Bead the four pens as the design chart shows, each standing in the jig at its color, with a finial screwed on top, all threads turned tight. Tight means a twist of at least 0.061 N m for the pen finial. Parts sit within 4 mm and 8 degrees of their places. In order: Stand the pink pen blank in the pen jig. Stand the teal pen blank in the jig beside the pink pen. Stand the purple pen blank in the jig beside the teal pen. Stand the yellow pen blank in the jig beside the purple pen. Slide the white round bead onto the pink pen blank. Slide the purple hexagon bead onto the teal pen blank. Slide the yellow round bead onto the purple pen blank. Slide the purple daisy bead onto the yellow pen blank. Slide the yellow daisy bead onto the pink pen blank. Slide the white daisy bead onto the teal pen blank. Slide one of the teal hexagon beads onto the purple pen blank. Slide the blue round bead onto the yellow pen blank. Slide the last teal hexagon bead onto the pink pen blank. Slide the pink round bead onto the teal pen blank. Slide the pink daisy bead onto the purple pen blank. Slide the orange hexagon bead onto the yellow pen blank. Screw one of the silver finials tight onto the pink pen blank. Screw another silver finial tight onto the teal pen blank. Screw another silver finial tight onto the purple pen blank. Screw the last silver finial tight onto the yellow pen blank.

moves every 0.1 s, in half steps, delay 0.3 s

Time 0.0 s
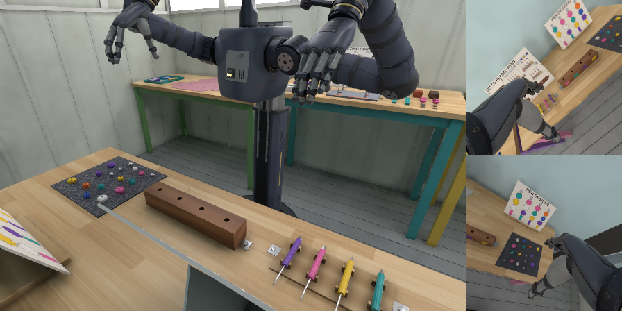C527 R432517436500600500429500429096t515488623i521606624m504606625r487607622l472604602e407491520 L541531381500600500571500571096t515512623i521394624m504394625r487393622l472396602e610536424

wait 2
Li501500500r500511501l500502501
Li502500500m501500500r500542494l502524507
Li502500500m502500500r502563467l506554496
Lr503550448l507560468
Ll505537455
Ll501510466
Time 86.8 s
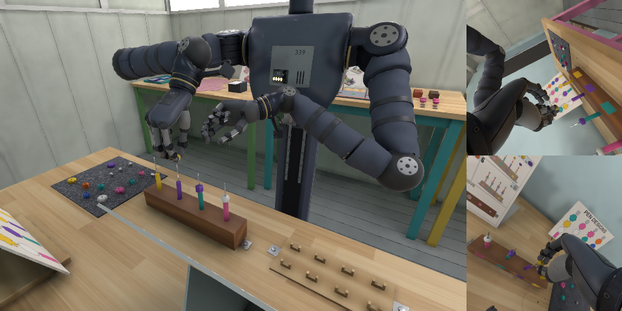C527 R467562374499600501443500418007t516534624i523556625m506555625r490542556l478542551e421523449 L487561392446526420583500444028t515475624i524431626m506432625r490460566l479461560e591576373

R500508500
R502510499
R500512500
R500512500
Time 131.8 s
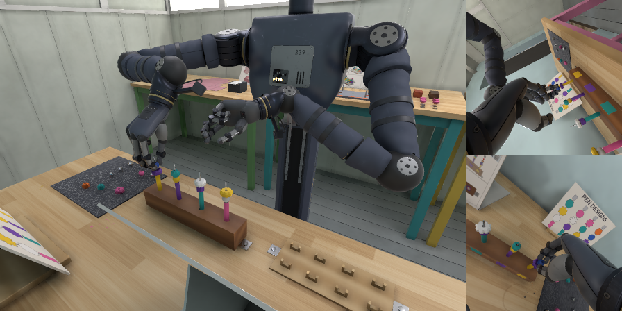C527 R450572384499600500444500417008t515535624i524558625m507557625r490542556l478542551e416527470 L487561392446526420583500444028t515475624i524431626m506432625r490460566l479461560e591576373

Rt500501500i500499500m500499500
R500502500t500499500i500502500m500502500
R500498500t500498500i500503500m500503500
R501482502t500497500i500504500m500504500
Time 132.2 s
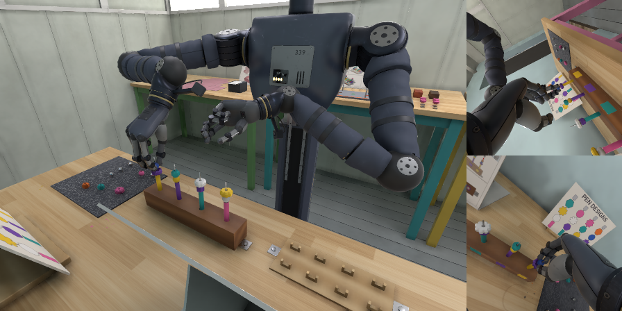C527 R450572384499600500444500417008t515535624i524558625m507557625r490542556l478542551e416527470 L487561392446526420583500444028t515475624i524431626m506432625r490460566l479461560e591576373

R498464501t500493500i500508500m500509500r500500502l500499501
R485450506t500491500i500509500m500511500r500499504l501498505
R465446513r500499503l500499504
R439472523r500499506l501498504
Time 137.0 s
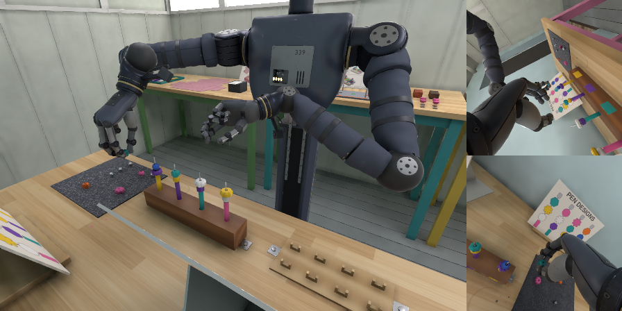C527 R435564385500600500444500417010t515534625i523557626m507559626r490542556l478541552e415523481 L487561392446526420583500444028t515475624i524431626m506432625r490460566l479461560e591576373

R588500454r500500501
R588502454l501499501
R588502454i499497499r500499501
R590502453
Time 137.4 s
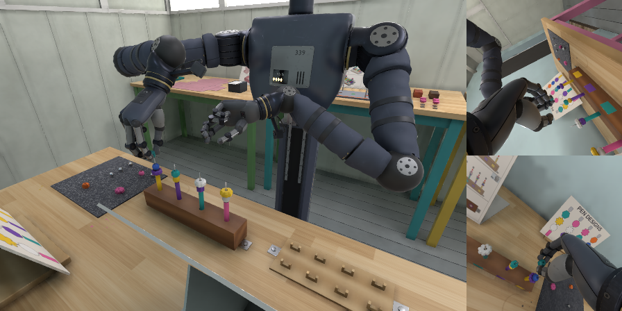C527 R452561376500600500444500417010t515534624i524557626m506559626r489543556l478542551e417523461 L487561392446526420583500444028t515475624i524431626m506432625r490460566l479461560e591576373

R588502454
R582502459
R574500462497500500500
R562500469
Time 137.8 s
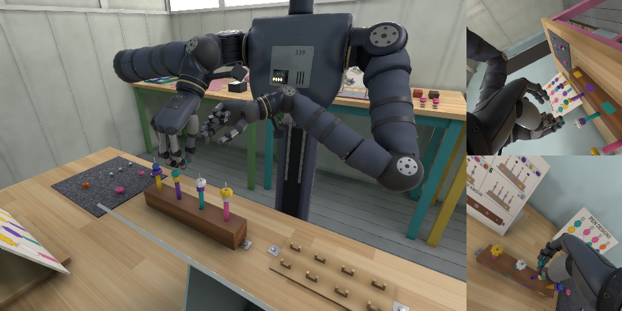C527 R475562365500600500444500417010t515533625i524557626m506559626r490542557l478541552e426524440 L487561392446526420583500444028t515475624i524431626m506432625r490460566l479461560e591576373

R549500476
R536500481
R523500488
R512500496
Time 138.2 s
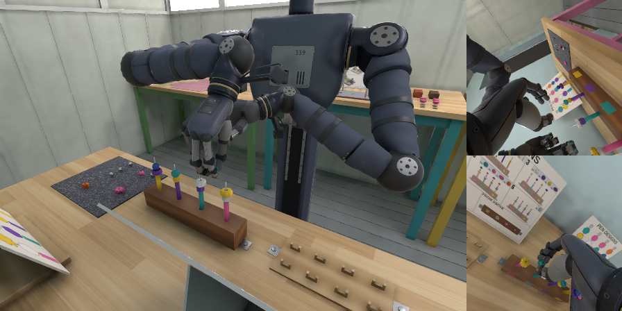C527 R490562357500600500444500417010t515533625i524557626m506559626r490542557l478541552e437524425 L487561392446526420583500444028t515475624i524431626m506432625r490460566l479461560e591576373

hold
R500500500
hold
hold
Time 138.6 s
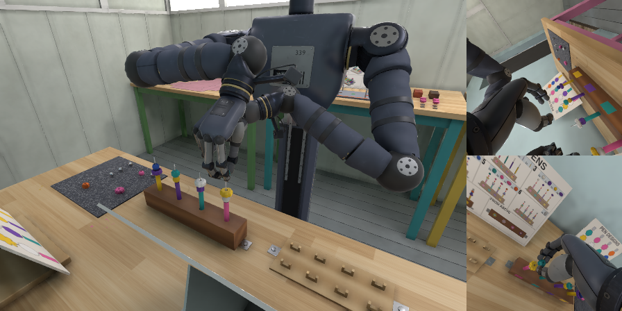C527 R495562355500600499444499417010t515533625i524557626m506559626r490542557l478541552e442523421 L487561392446526420583500444028t515475624i524431626m506432625r490460566l479461560e591576373

R499506498502500499500
R500512497
R499512498
R500510500
R500508500
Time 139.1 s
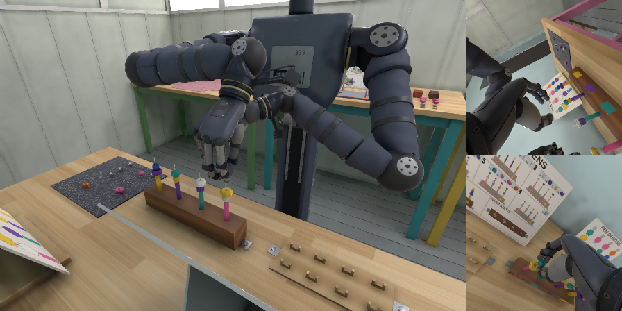C527 R495563354500600500444500417010t515533625i524557626m506559626r490542557l478541552e442524421 L487561392446526420583500444028t515475624i524431626m506432625r490460566l479461560e591576373

R500508500
R500510500
R499512498
R498514497
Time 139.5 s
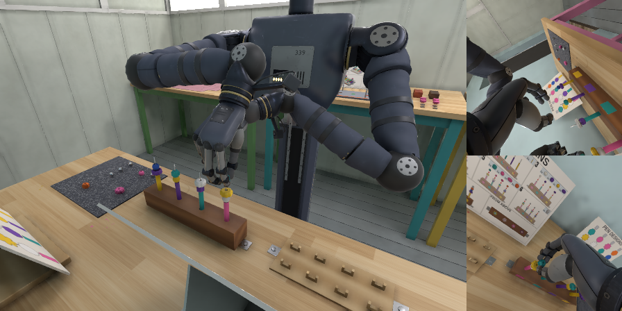C527 R495565354500600500444500417010t515533625i524557626m506559626r490542557l478541552e442525421 L487561392446526420583500444028t515475624i524431626m506432625r490460566l479461560e591576373

R498514497
R499510498
hold
hold
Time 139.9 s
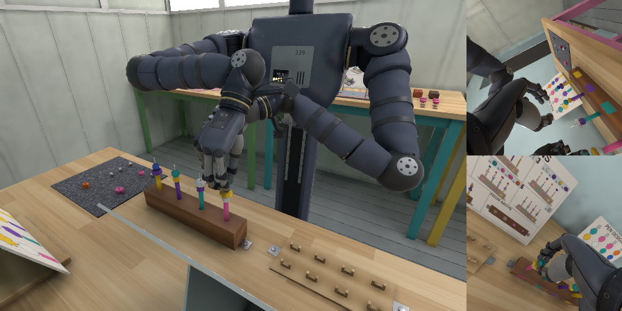C527 R494568354500600500444500417010t515533625i524557626m506559626r490542557l478541552e442526421 L487561392446526420583500444028t515475624i524431626m506432625r490460566l479461560e591576373

hold
Rt500504499i500498499m500497499
R502500499t500501500i500499500m500499500
Rt500499500i500502500m500502500
R500498500t500497500i500503500m500503500
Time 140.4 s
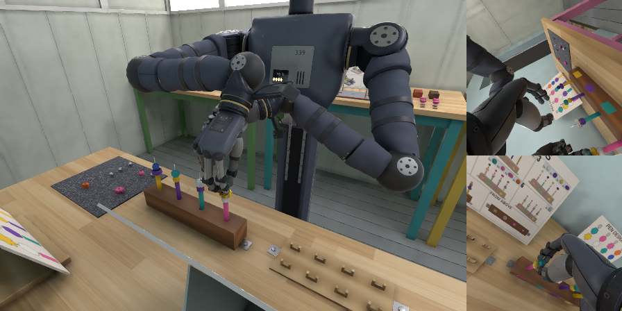C527 R494569354500600500444500417010t515533625i524557626m506559626r490542557l478541552e442527421 L487561392446526420583500444028t515475624i524431626m506432625r490460566l479461560e591576373

R498480501t500496500i500504500m500504500
R493464508t500493500i500509500m500507500r500500502l500500502
R473462527i500509500m500507500l501498503
R450470550501500502500r500498506l501497503
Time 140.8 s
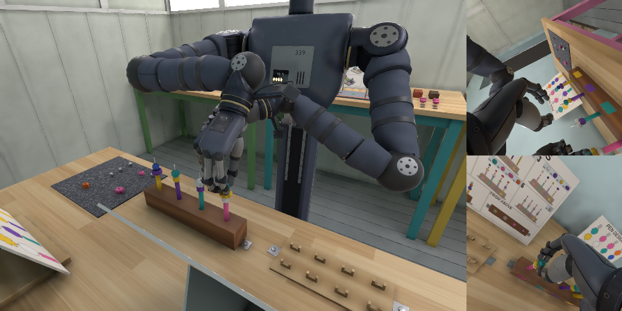C527 R494568353500600500444500417015t515531625i524560626m506562626r490542557l478541552e442527421 L487561392446526420583500444028t515475624i524431626m506432625r490460566l479461560e591576373

R433482564l501498503e443502567
R426494572r500500503l500499503e438506581 Le500498497
R425502573r500500502
R425502573r500500502l500500502
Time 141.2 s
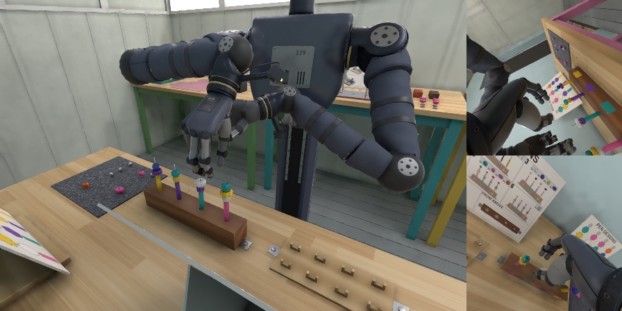C527 R486561361500600500444500417030t514525625i524569626m506569626r490541561l479539555e436523426 L487561392446526420583500444028t515475624i524431626m506432625r490460566l479461560e591576373

R425500573r500500502
R426502575r500500502
R425500573l500501501
R425502573
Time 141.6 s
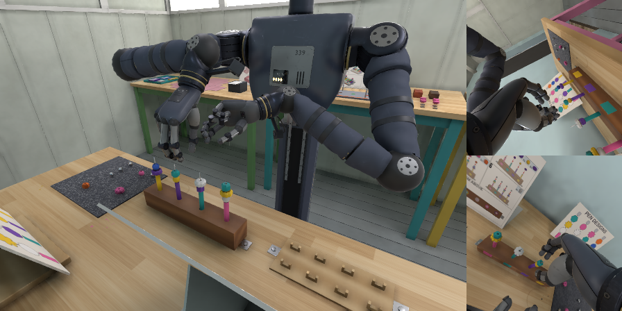C527 R471561375500600500444500417030t514524625i524569626m506569626r490541564l478538558e423523446 L487561392446526420583500444028t515475624i524431626m506432625r490460566l479461560e591575373

R426512572
R430524570
R433542564l501500500
R437556559
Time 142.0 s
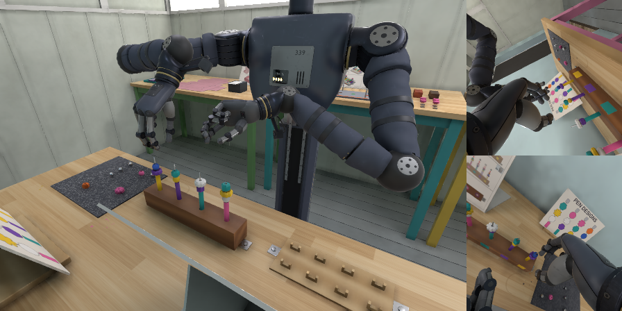C527 R452562393500600500444500417030t514524625i524569626m506569626r490541566l478539559e415522473 L487561392446526420583500444028t515475624i524431626m506432625r490460566l479461560e591575373

R442564556
R445568553
R448566551
R455564546
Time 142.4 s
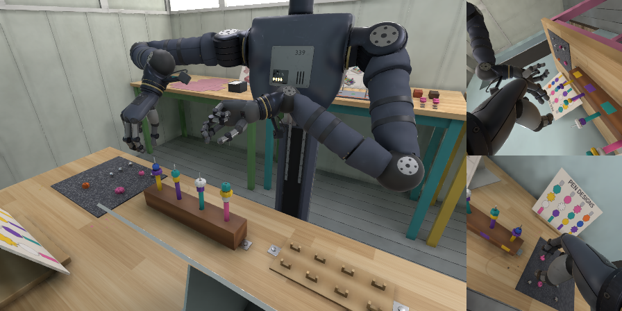C527 R437572407500600500444500417030t514524625i524569626m506569626r490541566l479539559e416521499 L487561392446526420583500444028t515475624i524431626m506432625r490460566l479461560e591575373

R467560532
R480554520
R492540509
R498528501
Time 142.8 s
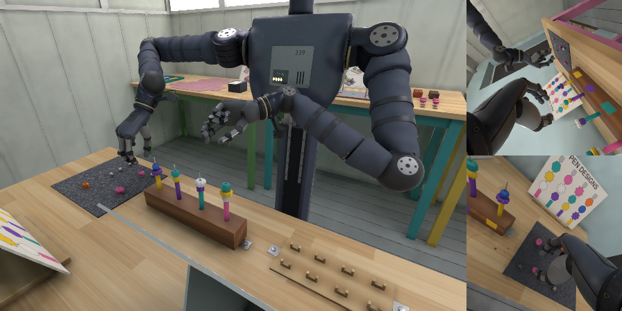C527 R427587418500600500444500417030t514524625i524569626m506569626r490541566l479539559e421518514 L487561392446526420583500444028t515475624i524431626m506432625r490460566l479461560e591575373

R502514499
hold
hold
R500512500t501506500i500495500m500495500
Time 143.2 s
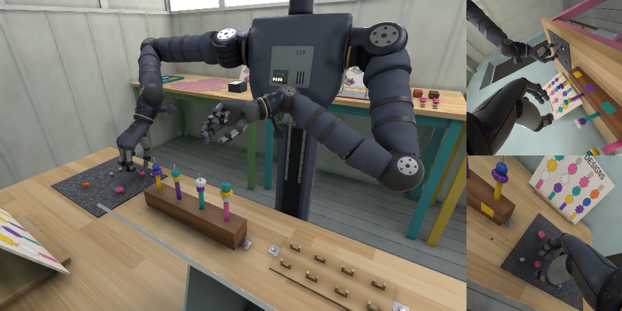C527 R425594420500600500444500417030t514524625i524569626m506569626r490541566l479539559e421519515 L487561392446526420583500444028t515475624i524431626m506432625r490460566l479461560e591575373

R501522502t501507500i500494500m500494500
R501520502t500507500i500494500m500494500
R500514500t500506499i500494499m500494499
Rt500506499i500494499m500494499
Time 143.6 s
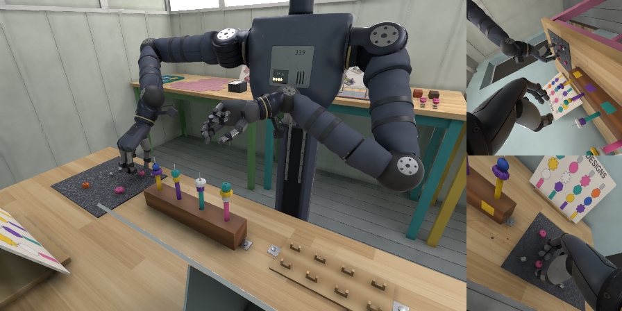C527 R425597420500600500444500417025t515527625i524567626m506567626r490541566l479539559e421519514 L487561392446526420583500444028t515475624i524431626m506432625r490460566l479461560e591576373

Ri500495500m500494500
Rt500504500i499496500m500495500
Rt500502499i499500500m500500499
Rt501506498i499499499m500499498r500500498l500500499
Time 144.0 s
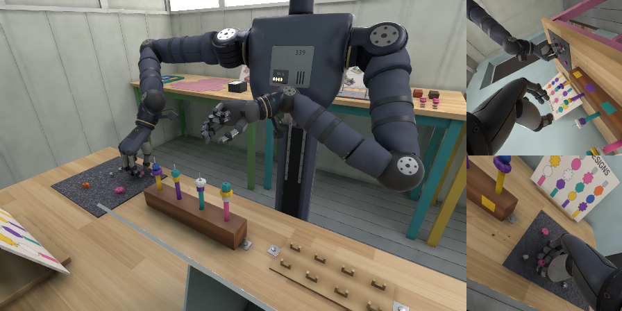C527 R425599420500600500444500417011t515534624i524559625m506559625r490541566l479539559e421520513 L487561392446526420583500444028t515475624i524431626m506432625r490460566l479461560e591575373

Rt501511496i499497498m500497497r500500497l500500497
R500498500t501510497m500496498l501500497
R500490500i499496499m500496499r500500497
R500476500t500508498r500500497l501501498
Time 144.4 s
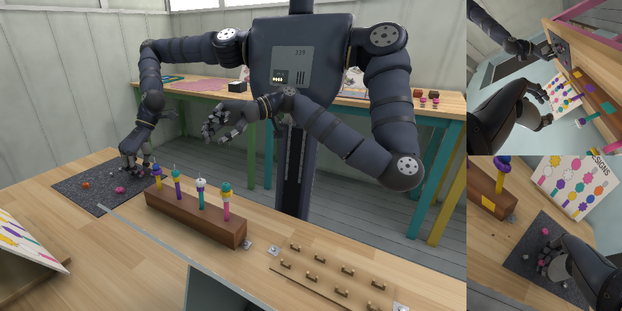C527 R425599420500600500444500417009t515535624i524559625m506559625r490541565l479539559e421520513 L487561392446526420583500444028t515475624i524431626m506432625r490460566l479461560e591576373

R502462499i499495499l500500498
R510444490m500495498r500500497l500500498
R522430479l500500498
R535428464
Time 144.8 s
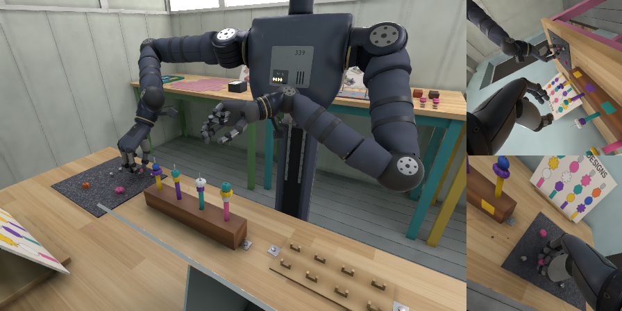C527 R425597420500600500444500417008t515536624i523559625m506558625r490540562l479539556e421520514 L487561392446526420583500444028t515475624i524431626m506432625r490460566l479461560e591576373

R545430454m500496498r500501497l500501498
R549432449
R551434447e477508425
R554438445e479500411
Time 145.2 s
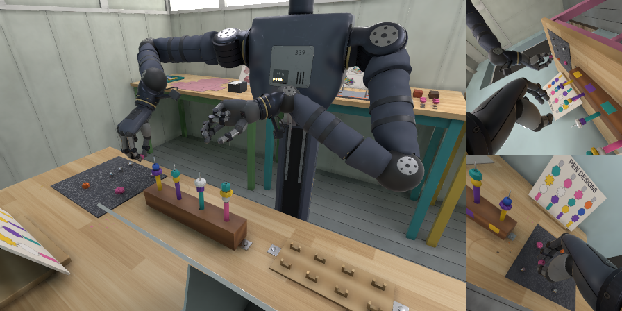C527 R431581414500600500444500417008t515535624i523558625m506558625r490540559l479540553e420519512 L487561392446526420583500444028t515475624i524431626m506432625r490460566l479461560e591576373

R557444443r500501499l500501499e483500400
R561458437e489506391
R564472432
R568486430r499501499
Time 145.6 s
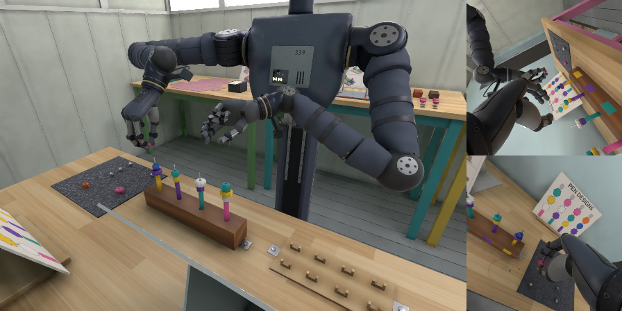C527 R443566402500600500444500417008t515535624i523558625m506558625r490541557l478541552e416521496 L487561392446526420583500444028t515475624i524431626m506432625r490460566l479461560e591575373

R570498430
R570502430
R569502432
R564502435497500500500
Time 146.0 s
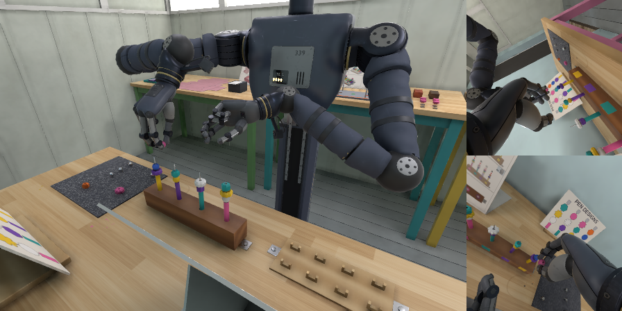C527 R457561387500600501444500417008t515535624i523558625m506558625r490542556l478542551e415523470 L487561392446526420583500444028t515475624i524431626m506432625r490460566l479461560e591576373

R557502443
R547500453
R539500461
R528502474500500500500
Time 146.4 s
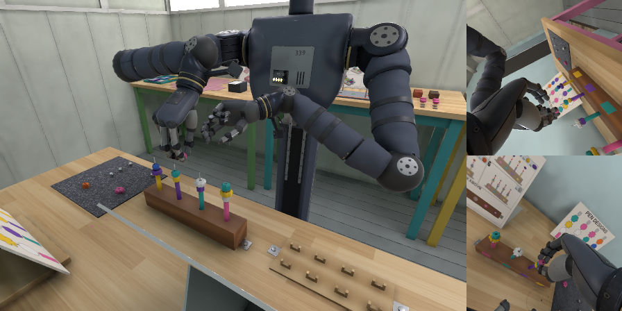C527 R472562373500600500444500417008t515535624i523558625m506558625r490543556l478542551e423524446 L487561392446526420583500444028t515475624i524431626m506432625r490460566l479461560e591576373

R520502483
R508500491
hold
hold
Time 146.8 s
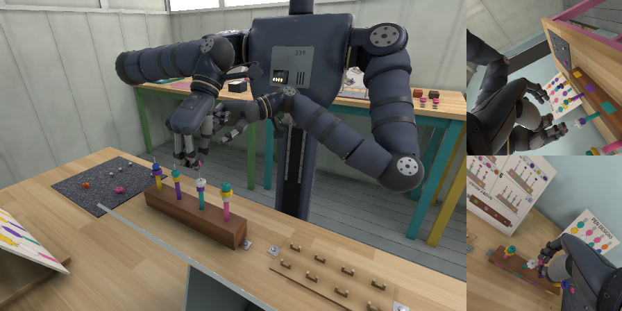C527 R479562365500600500444500417008t515535624i523558625m506558625r490543556l478542551e429524435 L487561392446526420583500444028t515475624i524431626m506432625r490460566l479461560e591576373

hold
hold
R502506499
R503512500
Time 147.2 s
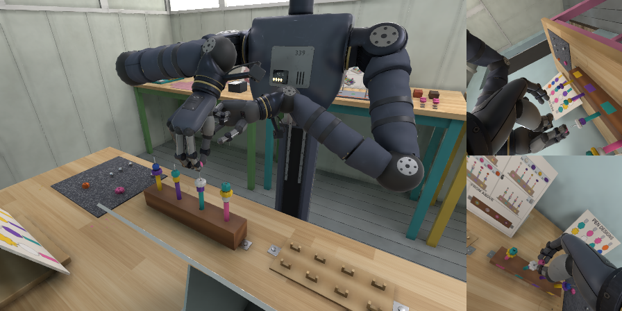C527 R480562364500600500444500417008t515535624i523558625m506558625r490543556l478542551e430524434 L487561392446526420583500444028t515475624i524431626m506432625r490460566l479461560e591576373

R503512500
R502510499
R500508500
R500508500
R497510500
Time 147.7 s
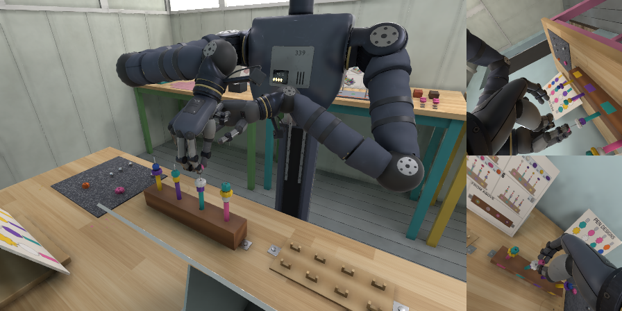C527 R481564364500600500444500417008t515535624i523558625m506558625r490543556l478542551e430525434 L487561392446526420583500444028t515475624i524431626m506432625r490460566l479461560e591576373

R497512500
R496514498
R496514498
R499508498
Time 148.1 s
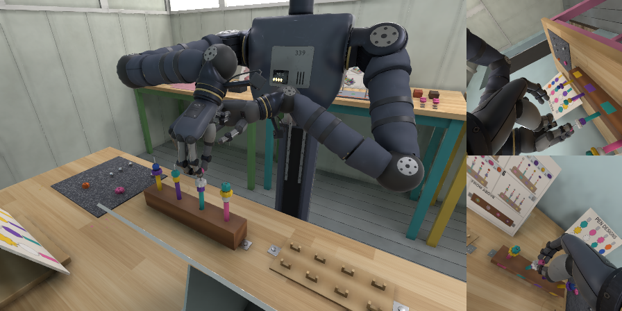C527 R481566364500600500444500417008t515535624i523558625m506558625r490543556l478542551e430526434 L487561392446526420583500444028t515475624i524431626m506432625r490460566l479461560e591576373

R500502500
hold
hold
R500500500t500504499i500498499m500498499
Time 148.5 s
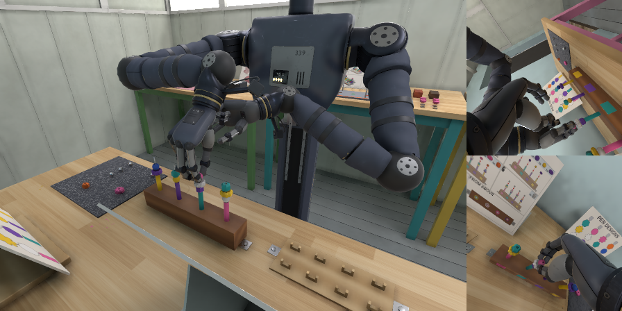C527 R480569364500600500444500417008t515535624i523558625m506558625r490543556l478542551e430528434 L487561392446526420583500444028t515475624i524431626m506432625r490460566l479461560e591576373

R500502500t500499500i500499500m500499500
Rt500499500i500502500m500501500
R500498500t500498500i500503500m500503500
R498480501t500497500i500504500m500504500
R492462506t500492500i500508500m500508500r500499502l500499501
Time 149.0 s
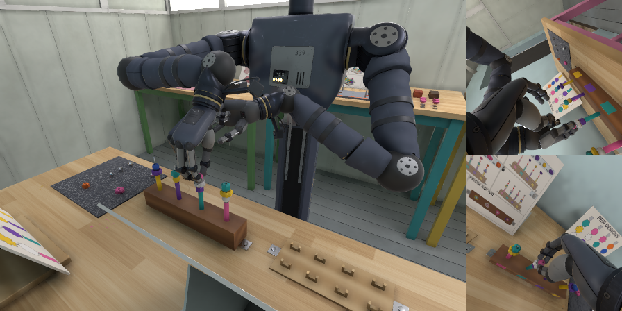C527 R480569364500600500444500417009t515534624i524559625m506558625r490543556l478542551e430528434 L487561392446526420583500444028t515475624i524431626m506432625r490460566l479461560e591576373

R467462519t500487500i500513500m500514500r501497503l501497503
R438470534t500489500r500498506l501498505
R416484545r500499504
R408496551r500500503l500500502
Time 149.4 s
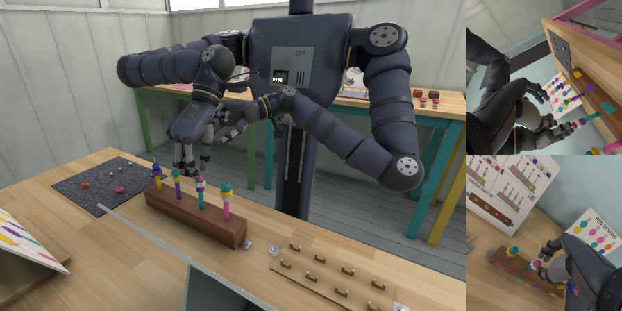C527 R479565364500600500444500417019t515530624i524564625m506563625r490542556l478541551e430526435 L487561392446526420583500444028t515475624i524431626m506432625r490460566l479461560e591576373

R408500551r500500502l500501503
R410502550r500500502
R410506550r500500502l500500503
R410514550r500500502
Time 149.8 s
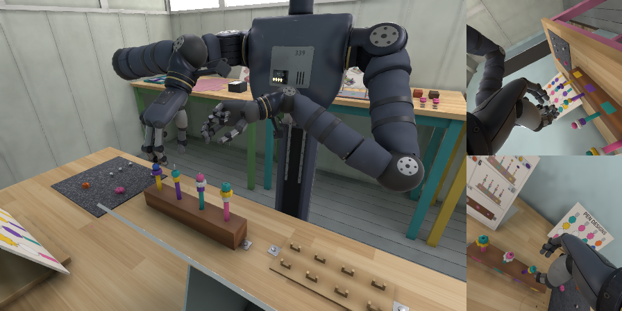C527 R462561373500600500444500417040t515520624i524574625m506575625r490540562l479539556e420523452 L487561392446526420583500444028t515475624i524431626m506432625r490460566l479461560e591576373

R415534546r500500502
R421552541l501500501
R430566537
R438576534
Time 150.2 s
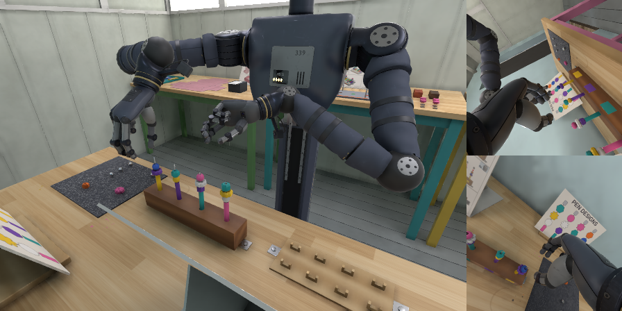C527 R442562384500600500444500417041t515519624i524574625m506575625r490540564l478539559e415523475 L487561392446526420583500444028t515475624i524431626m506432625r490460566l479461560e591576373

R444576532
R450572527
R464564519
R478556511
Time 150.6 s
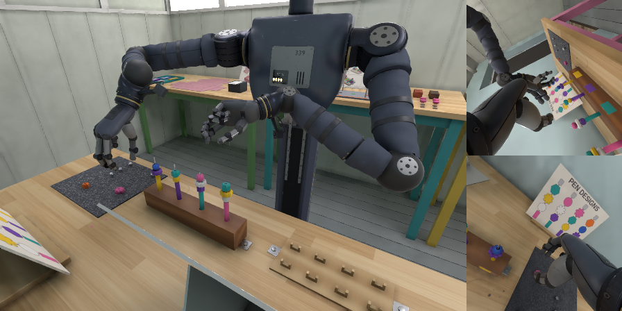C527 R427574391500600500444500417041t515519624i524574625m506575625r490540566l479539560e415525490 L487561392446526420583500444028t515475624i524431626m506432625r490460566l479461560e591576373

R489542506
R498528501
R503514500
hold
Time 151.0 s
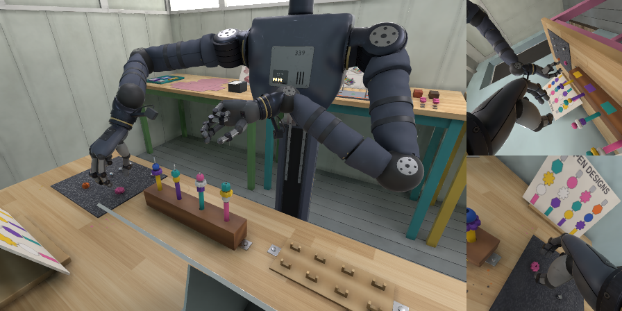C527 R417591397500600500444500417041t515519624i524574625m506575625r490540566l479539560e416527495 L487561392446526420583500444028t515475624i524431626m506432625r490460566l479461560e591576373

hold
hold
hold
R497512500t500504500i500496500m500496500
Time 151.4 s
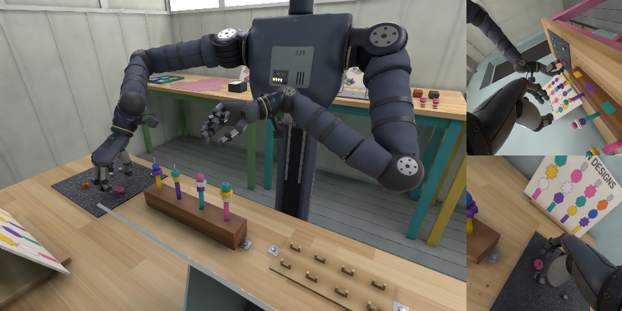C527 R417595397500600500444500417041t515519624i524574625m506575625r490540566l479539560e416528495 L487561392446526420583500444028t515475624i524431626m506432625r490460566l479461560e591576373

R497522500t500505500i500495500m500495500
R500522500t500505500i500495500m500495500
R501514502t500504500i500495500m500495500
R501506502t500504500i500495500m500495500
Rt500504500i500495500m500495500
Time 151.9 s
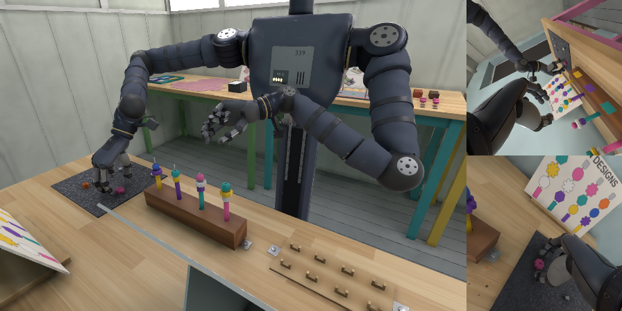C527 R417598397500600500444500417035t515522624i524571625m506572625r490540566l479539560e416529495 L487561392446526420583500444028t515475624i524431626m506432625r490460566l479461560e591576373

Rt500505500i500495500m500495500
R499504498t500505500i500495500m500495500
Rt500506500i500495500m500495500
Rt501502499i500494500m500495500
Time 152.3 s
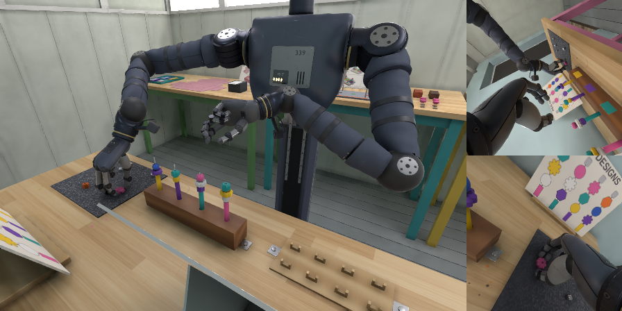C527 R417599397500600500444500417025t515525625i524565625m506565625r490540566l479539560e416529495 L487560392446526420583500444028t515475624i524431626m506432625r490460566l479461560e591576373

R500500500t501506498i500499499m500499499
R500494500t501511497i499498498m500498498r500500498l500500498
R500480500t501515497i499497498m500497498r500500497
R502462499t501512497i499495498m500495498r500500497l501500497
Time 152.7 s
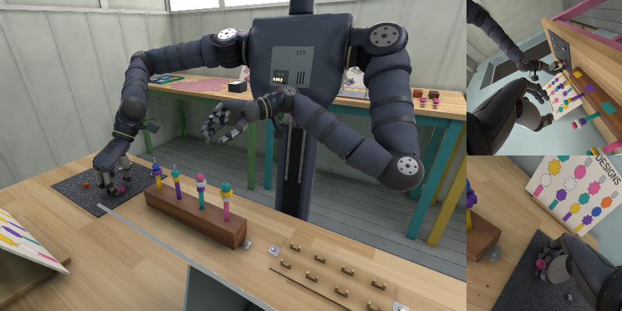C527 R417599397500600500444500417020t514526625i524561626m506561626r490540566l479539560e416529494 L487561392446526420583500444028t515475624i524431626m506432625r490460566l479461560e591576373

R511442494r500500497
R522428489t501510498r500500497l501500498
R537424483i499494499r500500497l500500498e495482484
R549424476
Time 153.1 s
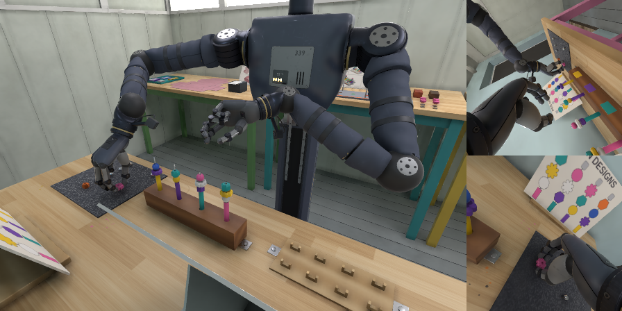C527 R417596397500600500444500417019t515528624i524562625m506562625r490540563l479539558e416528495 L487561392446526420583500444028t515475624i524431626m506432625r490460566l479461560e591576373

R556426471r500501497l500500498
R557428470
R563434468t501511497r500501498l500501498
R571446465
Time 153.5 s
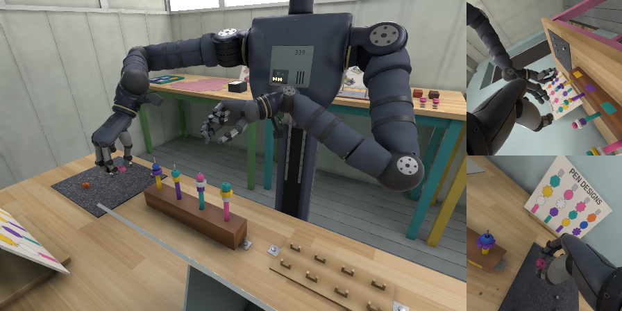C527 R425578393500600500444500417019t515528625i524561626m506562625r490540560l479539555e416525492 L487560392446526420583500444028t515475624i524431626m506432625r490460566l479461560e591575373

R577464460
R583482458r499501499l500501498
R580494460e514498412
R571500465
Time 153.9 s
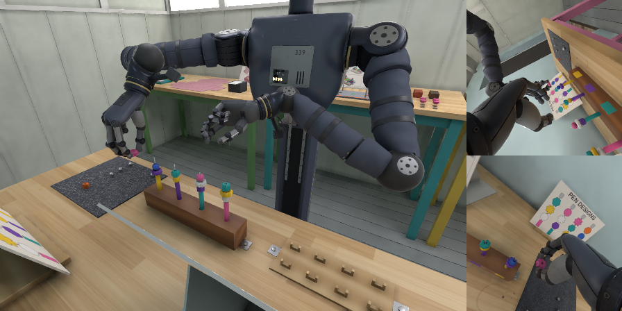C527 R439564386500600500444500417019t515528625i524561626m506562625r490541557l479540553e415523479 L487561392446526420583500444028t515475624i524431626m506432625r490460566l479461560e591575373

R559502471r500502499
R548502477
R534502482
R523502488
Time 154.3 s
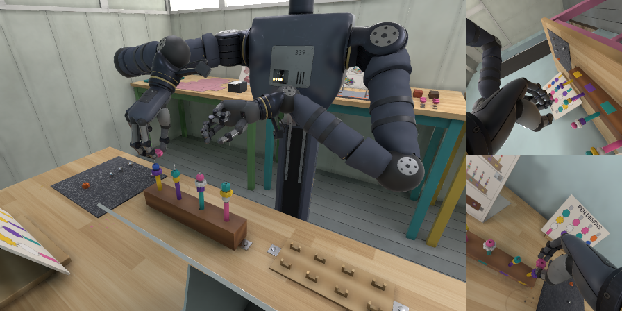C527 R456562378500600500444500417019t515528624i524561626m507562625r490542557l478541551e418523460 L487561392446526420583500444028t515475624i524431626m506432625r490460566l479461560e591575373

R511500494
hold
hold
R500500500
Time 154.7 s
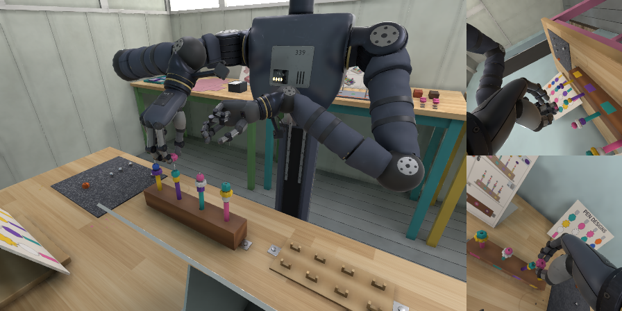C527 R465562374500600500444500417019t515528624i524561626m507562625r490543556l478541551e421524451 L487561392446526420583500444028t515475624i524431626m506432625r490460566l479461560e591575373

hold
R502504499
R502510499
R499512498
